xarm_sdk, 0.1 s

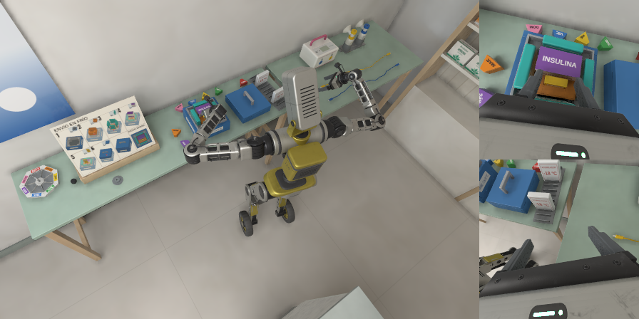R 411 -371 236, 51 44 -74, 65 -76 0, 107. L 463 343 148, 65 12 -75, 18 -98 0, 62. Base. Camera -578 619 1509, 43 -22 -87, -32 -94 8
right.set_servo_cartesian([410.7, -370.7, 235.7, -179.9, -42.1, 40.5])
right.set_gripper_position(830)
left.set_servo_cartesian([462.6, 342.6, 147.5, -179.9, -41.8, 10.5])
left.set_gripper_position(478)
base.move(0.0, 0.0, 0.0)

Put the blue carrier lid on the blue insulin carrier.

right.set_servo_cartesian([410.8, -370.8, 235.6, -179.9, -42.1, 40.5])
left.set_servo_cartesian([468.6, 324.2, 167.2, -179.9, -41.7, 6.0])
base.move(0.0, 0.1, 0.0)
